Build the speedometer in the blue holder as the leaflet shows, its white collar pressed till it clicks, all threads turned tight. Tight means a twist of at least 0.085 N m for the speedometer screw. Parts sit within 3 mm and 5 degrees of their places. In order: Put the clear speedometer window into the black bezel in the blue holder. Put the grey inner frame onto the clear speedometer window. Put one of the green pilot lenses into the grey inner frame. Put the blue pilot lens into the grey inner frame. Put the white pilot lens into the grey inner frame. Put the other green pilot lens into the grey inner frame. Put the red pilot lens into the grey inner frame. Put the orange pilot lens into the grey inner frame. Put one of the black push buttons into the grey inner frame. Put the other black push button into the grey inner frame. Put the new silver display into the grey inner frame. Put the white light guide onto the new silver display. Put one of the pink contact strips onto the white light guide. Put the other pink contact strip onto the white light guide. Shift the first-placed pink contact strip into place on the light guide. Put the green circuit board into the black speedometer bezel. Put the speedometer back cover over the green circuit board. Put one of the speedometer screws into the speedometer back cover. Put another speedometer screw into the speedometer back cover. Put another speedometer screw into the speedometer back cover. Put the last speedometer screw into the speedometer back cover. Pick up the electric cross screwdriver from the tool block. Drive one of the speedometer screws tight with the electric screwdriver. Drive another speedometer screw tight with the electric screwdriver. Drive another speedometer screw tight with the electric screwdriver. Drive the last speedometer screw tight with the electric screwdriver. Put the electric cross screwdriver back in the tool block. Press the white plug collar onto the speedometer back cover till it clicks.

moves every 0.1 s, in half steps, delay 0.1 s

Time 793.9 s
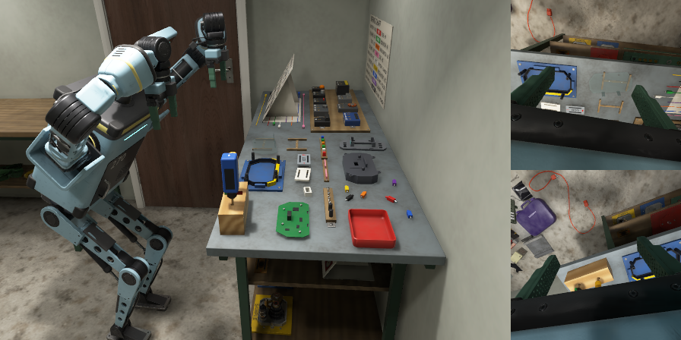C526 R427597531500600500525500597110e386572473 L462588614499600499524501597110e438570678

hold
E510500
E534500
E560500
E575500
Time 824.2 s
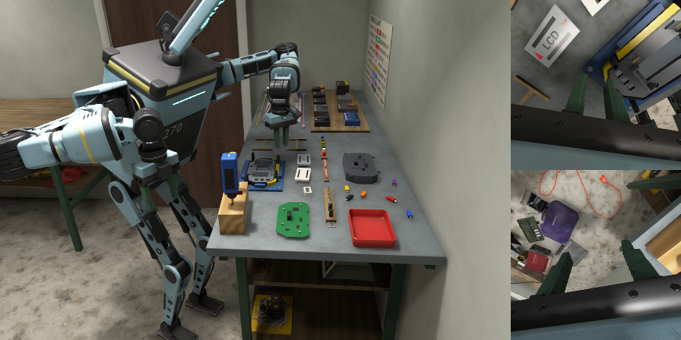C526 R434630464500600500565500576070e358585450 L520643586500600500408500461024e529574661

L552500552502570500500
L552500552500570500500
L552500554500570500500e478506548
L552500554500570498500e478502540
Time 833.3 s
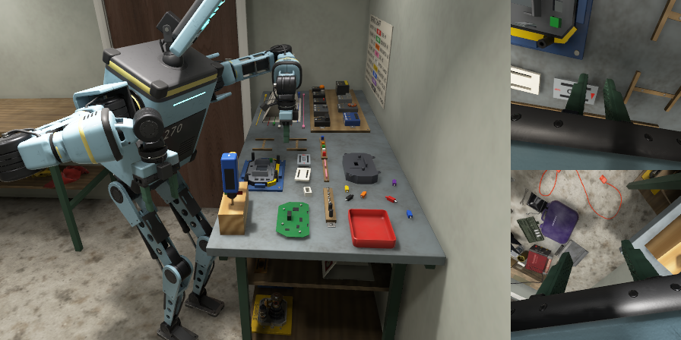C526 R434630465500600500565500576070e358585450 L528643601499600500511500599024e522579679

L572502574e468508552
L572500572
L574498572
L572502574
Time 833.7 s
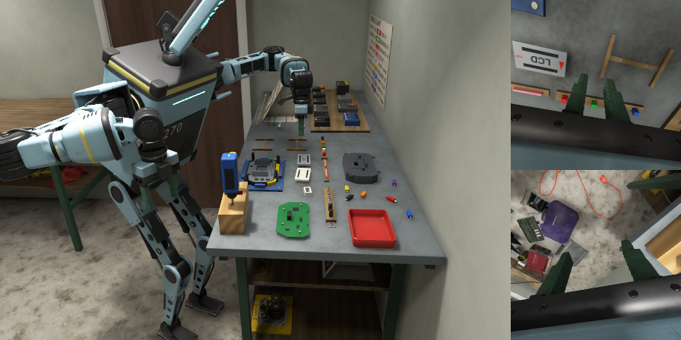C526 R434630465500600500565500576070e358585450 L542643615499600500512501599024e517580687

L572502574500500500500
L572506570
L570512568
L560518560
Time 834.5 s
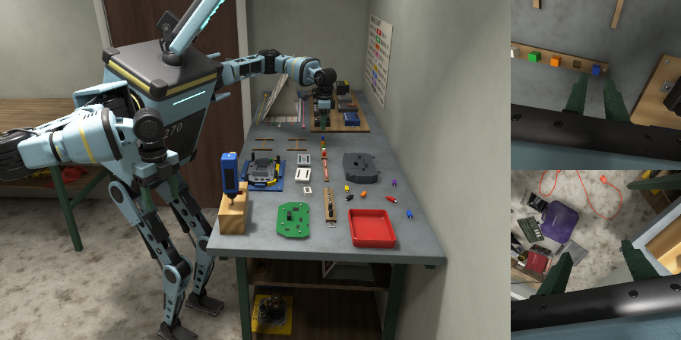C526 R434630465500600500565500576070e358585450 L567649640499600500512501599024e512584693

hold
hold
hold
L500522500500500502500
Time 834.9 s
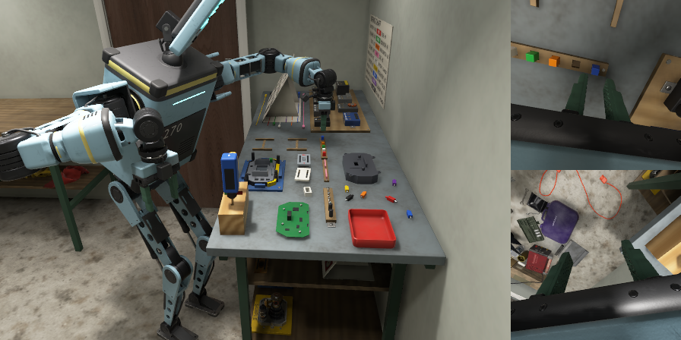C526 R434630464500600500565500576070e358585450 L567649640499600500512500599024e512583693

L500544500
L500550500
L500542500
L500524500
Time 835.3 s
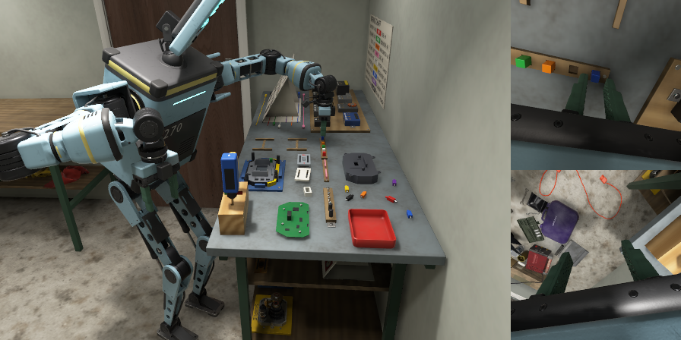C526 R434630464500600500565500576070e358585450 L567657640498600500512500599024e513585692

L500508500
hold
L500500500500500500476
hold
hold
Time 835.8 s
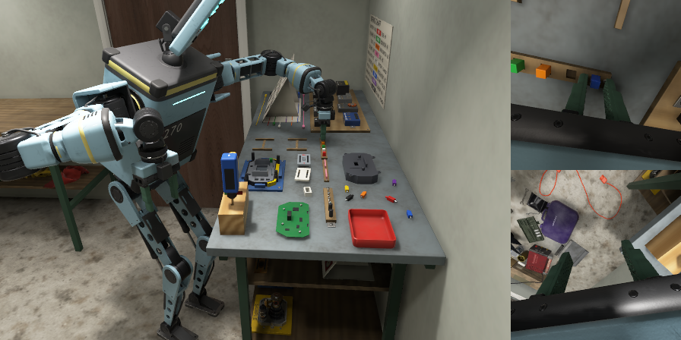C526 R434630465500600500565500576070e358585450 L567660640498600500512500599023e514585692

hold
hold
hold
L500474500
L500446500
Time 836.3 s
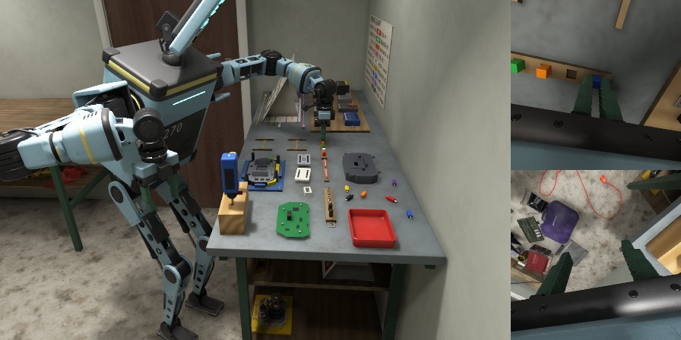C526 R434630464500600500565500576070e358585450 L567660640498600500512501599011e514585692

L498424500
L490422494
L470438472
L444462448
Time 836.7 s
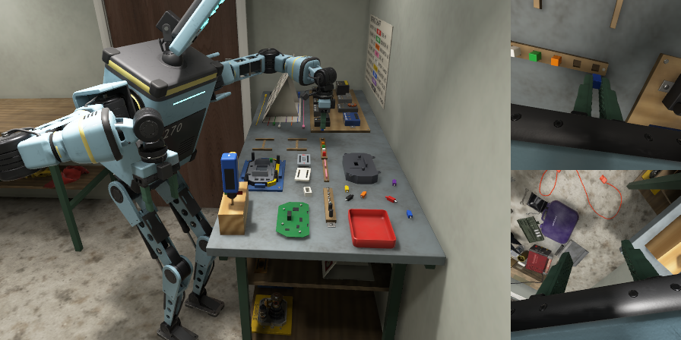C526 R434630465500600500565500576070e358585450 L566645640499600499512501599011e512583693

L428480432
L422490426e512488488
L418498426e516486480
L418500426e520486474
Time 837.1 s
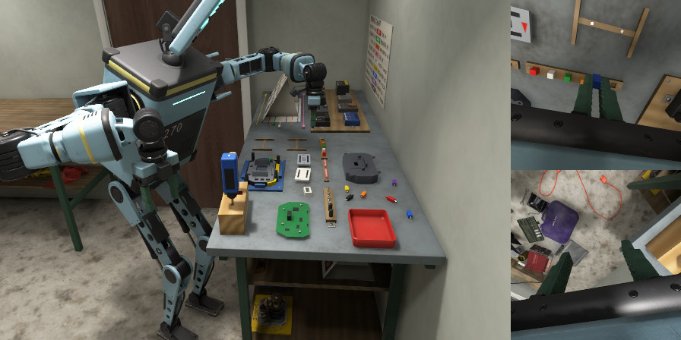C526 R434630465500600500565500576070e358585450 L552640626499600500512500599011e513581692

L418502426
L420500424
L420500424
L418500424e538482438
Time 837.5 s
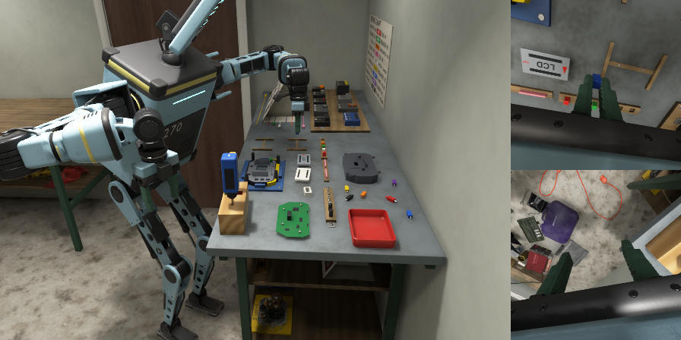C526 R434630465500600500565500576070e358584450 L532640608498600500512500599011e520578682

L418502426e536478430
L420502426e536478420
L420506426e535482410
L424516430e529490404
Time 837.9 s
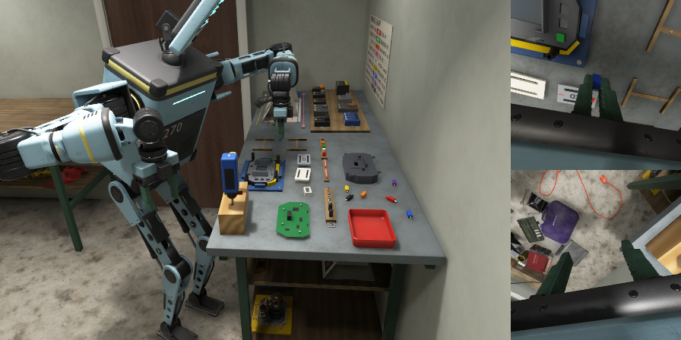C526 R434630465500600500565500576070e358584450 L515640592498600500512500599011e528573664

L444534446
L464550466
L484556486
L496548496
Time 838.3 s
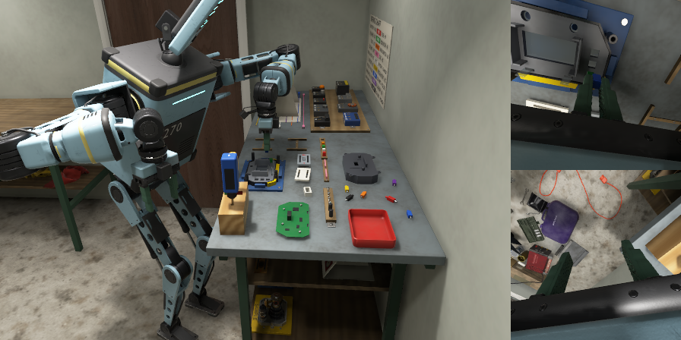C526 R434630464500600500565500576070e358584450 L504647582498600501512500599011e532575652

L500528500
hold
hold
hold
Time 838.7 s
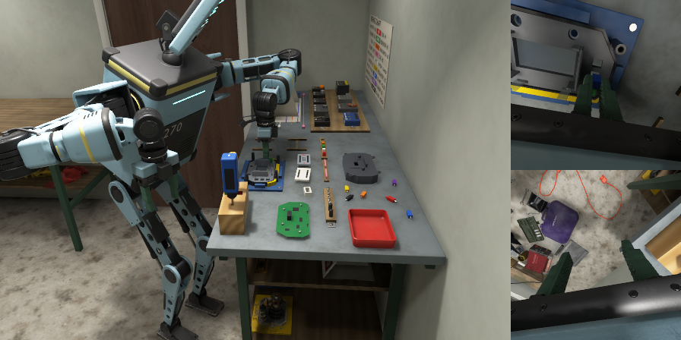C526 R434630465500600500565500576070e358584450 L504653581498600500511500599011e532579651

L502500500
L500502498500498500500
L500504498
L500508498
L500510500
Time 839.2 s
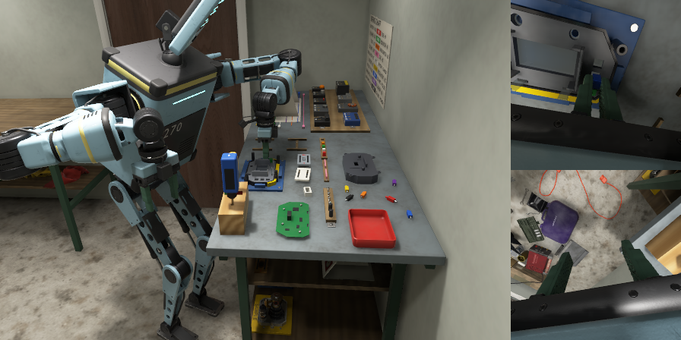C526 R434630465500600500565500576070e358584450 L504654581498600500511500599011e532579650

L500510500
L500510500
L500512500
L500508500
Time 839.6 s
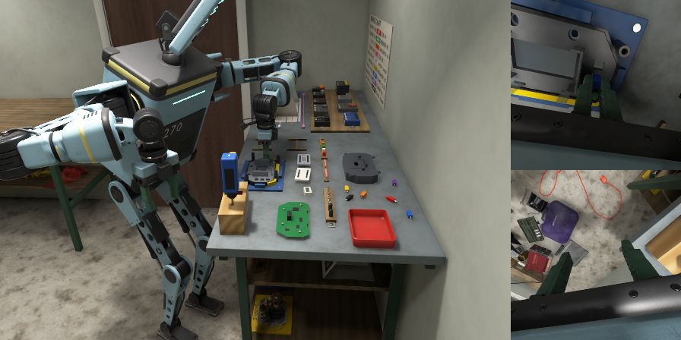C526 R434630465500600500565500576070e358584450 L504656581498600500511500599011e533580650

hold
hold
L500504500500500500510
L500504500500500500507
hold
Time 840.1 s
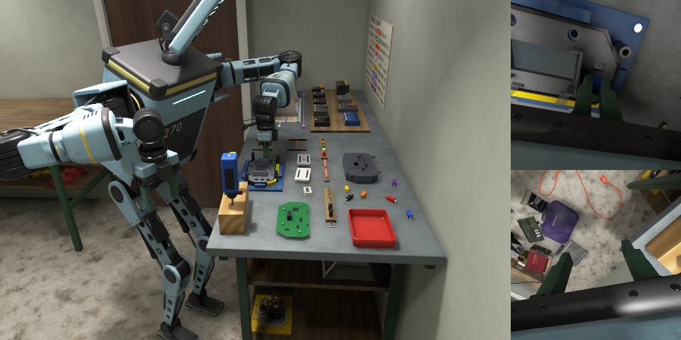C526 R434630465500600500565500576070e358584450 L504657581498600500511500599012e533581650

hold
L498486500e500486504
L498462500e498472508
L510446504
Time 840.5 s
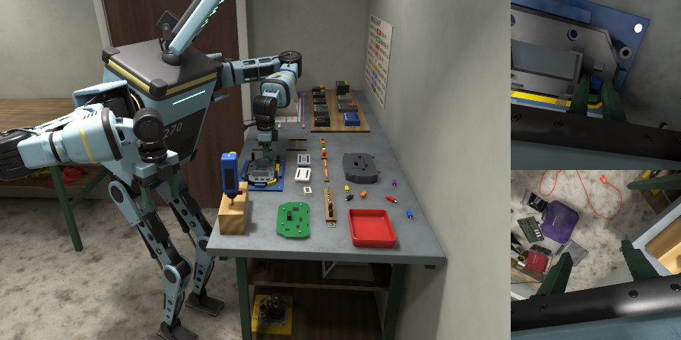C526 R434630465500600500565500576070e358584450 L504656581498600500511500599018e533580650

L526444512
L550456522500500500506
L578472532
L594486541
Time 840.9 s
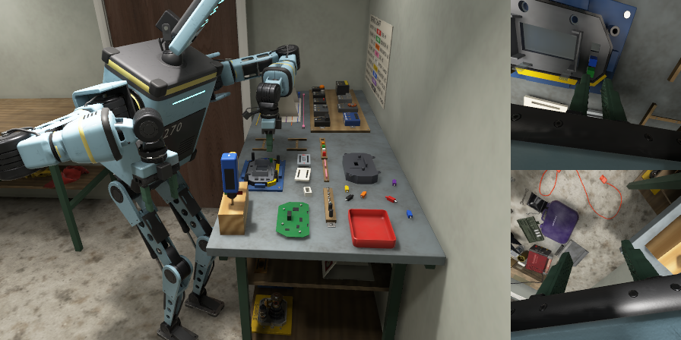C526 R434630464500600500565500576070e358584450 L509645583498600500511501599022e531575657

L598494543e482502556
L598500543
L598500541
L598502543
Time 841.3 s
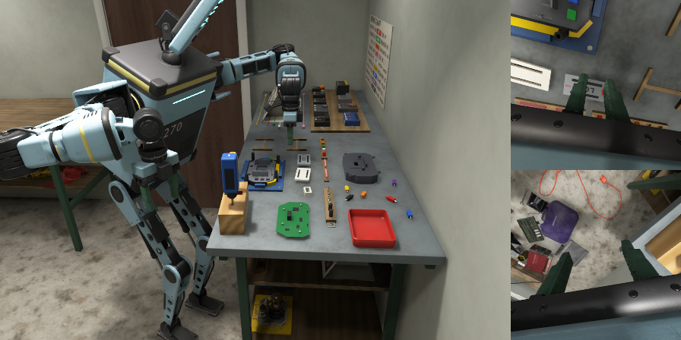C526 R434630465500600500565500576070e358584450 L530643592498600499511501599024e527576669

L598502543
L596506541
L594512539
L578520532
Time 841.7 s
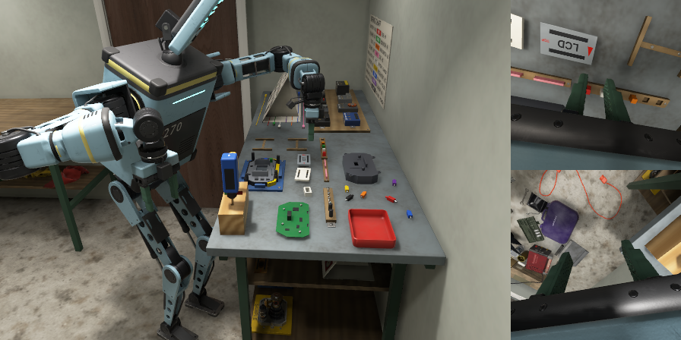C526 R434630465500600500565500576070e358584450 L554644602498600499511501599024e525579673

L550528520e504506494
L524524508e504500492
L508510502
L502500500
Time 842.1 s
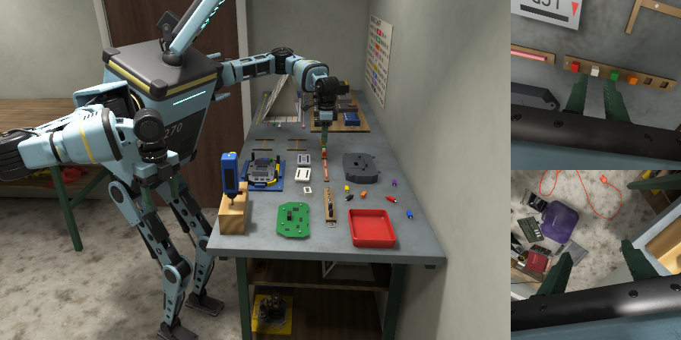C526 R434630465500600500565500576070e358584450 L563649606498600500511501599024e526580672

hold
hold
L500522500500502500500
L500544500
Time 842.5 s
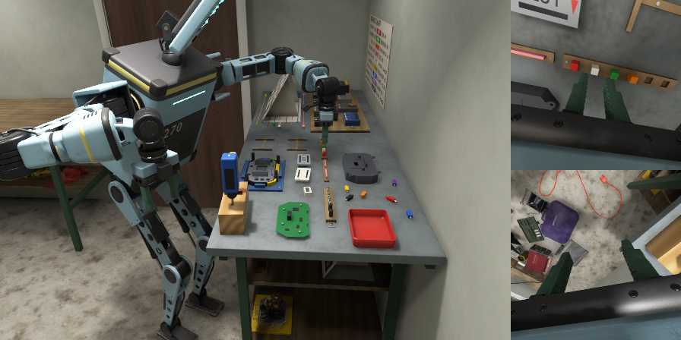C526 R434630465500600500565500576070e358584450 L563649607498600500511501599024e526580672

L500552500
L500542498
L498526498
hold
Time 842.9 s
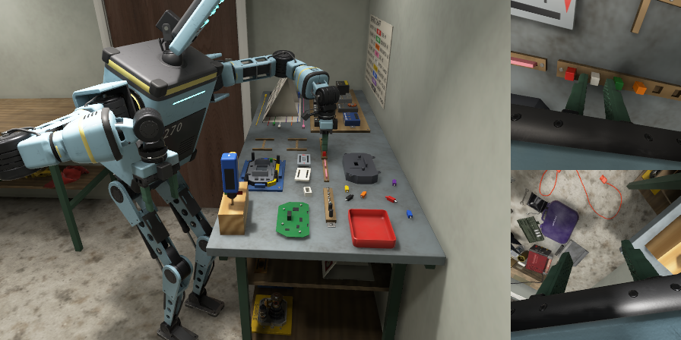C526 R434630465500600500565500576070e358584450 L563659606498600500512501599024e527584671

hold
L502498500500500500476
hold
L500500500
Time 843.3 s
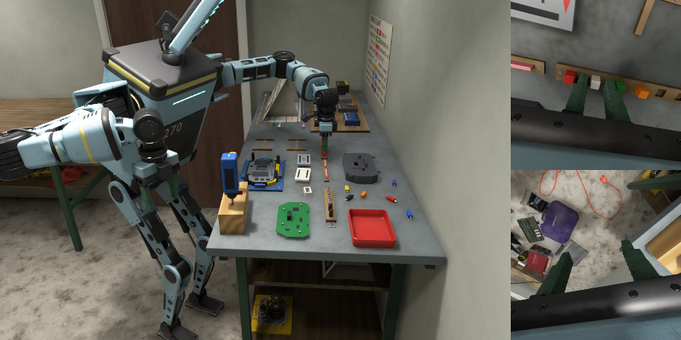C526 R434630465500600500565500576070e358584450 L563660606498600500512501599022e527584671

hold
hold
hold
L500476502
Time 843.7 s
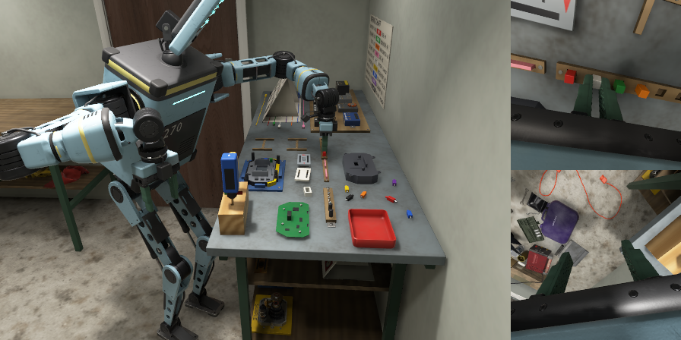C526 R434630464500600500565500576070e358584450 L563660606498600500512501599011e527584671

L500450502
L498428500
L490422496
L466436486e494474508
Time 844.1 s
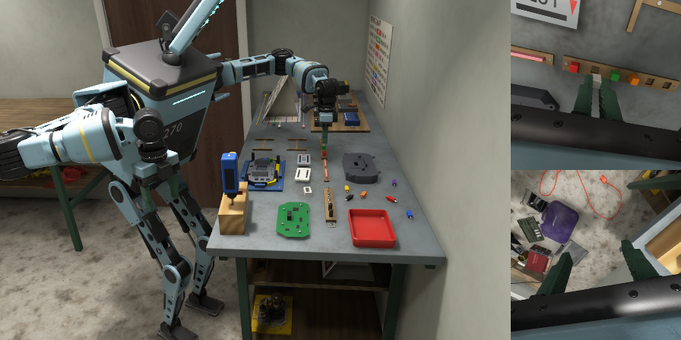C526 R434630465500600500565500576070e358584450 L563646606498600499512501599011e526580673

L436460476e494478508
L416478469e498486500
L406488465e500490498
L402496463e504492490
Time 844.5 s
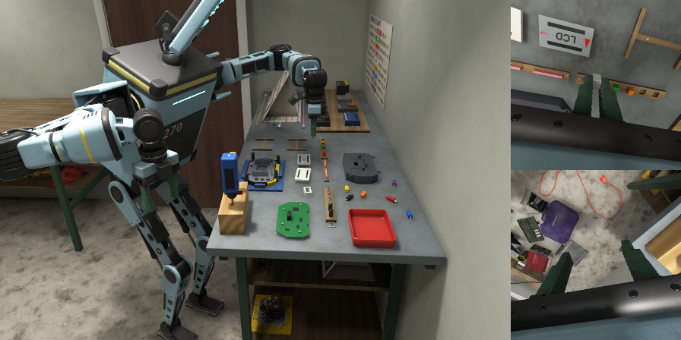C526 R434630465500600500565500576070e358585450 L546640600499600500512500599011e525576673

L402500461e508492482
L402502461e510492474
L402502461e512490466
L400502461e516488456
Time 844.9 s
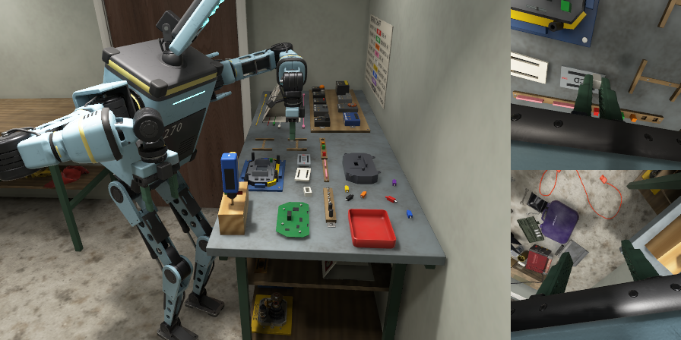C526 R434630465500600500565500576070e358585450 L527640593498600500512500599011e526575670

L402504461
L404510463500500500500
L410518465
L434534476
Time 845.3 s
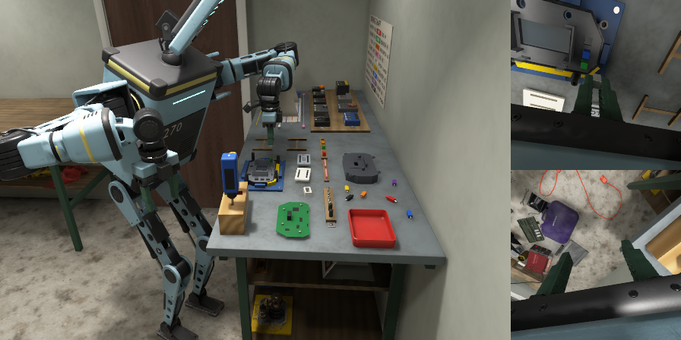C526 R434630465500600500565500576070e358584450 L506641585499600500512500599011e530573659

L464550486e510520460
L486554494e508522480
L496544498e506520492
L500524500
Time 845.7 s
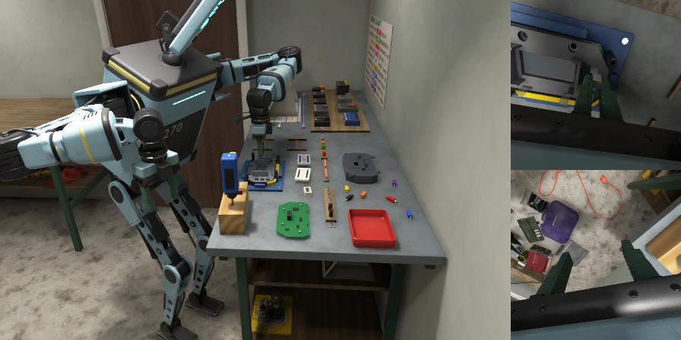C526 R434630465500600500565500576070e358585450 L499651582498600500512500599011e532576649

L500508500
hold
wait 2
L500502500
L500502498
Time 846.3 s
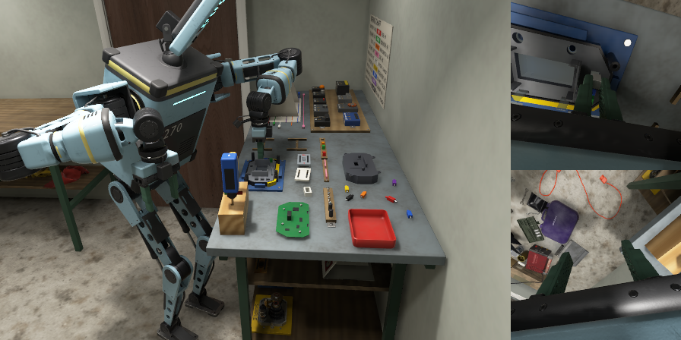C526 R434630465500600500565500576070e358585450 L499653582498600500512500599011e533578648

L500506498500498500500
L500508498
L500510500
L500510500
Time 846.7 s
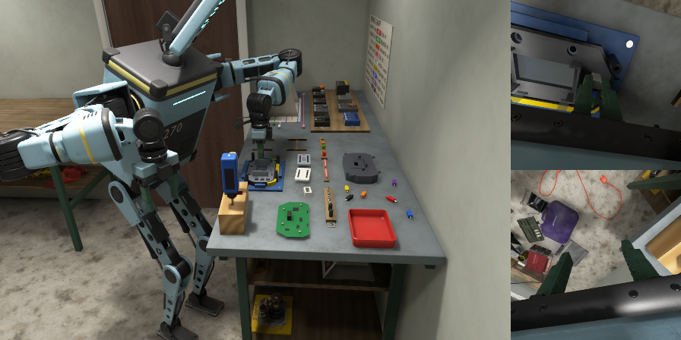C526 R434630464500600500565500576070e358585450 L499655582498600500511500599011e533579648

L500512500
L500510500
L500506500
hold
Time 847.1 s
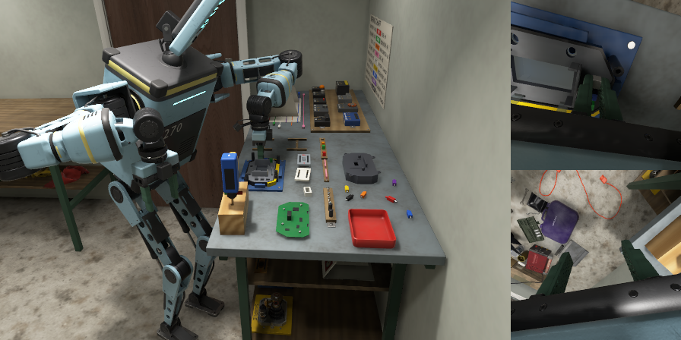C526 R434630465500600500565500576070e358585450 L499657582498600500511500599011e533580648

hold
L500500500
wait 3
L500500500500500500510
L500500500500500500507
hold
hold
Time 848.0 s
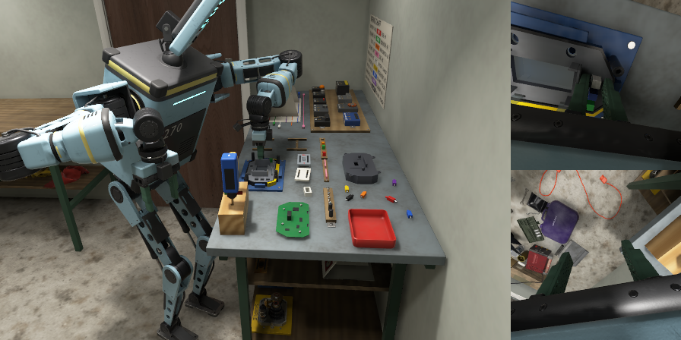C526 R434630465500600500565500576070e358585450 L499657582498600500511500599018e533580648

L500492500
L500472500
L506456504
L520448510
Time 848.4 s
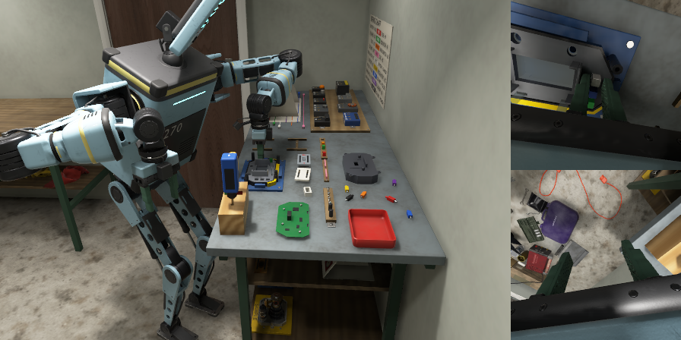C526 R434630464500600500565500576070e358585450 L499654582498600500511500599018e533579648

L538454520
L564468532
L584482543500500500506e480496576
L594492547
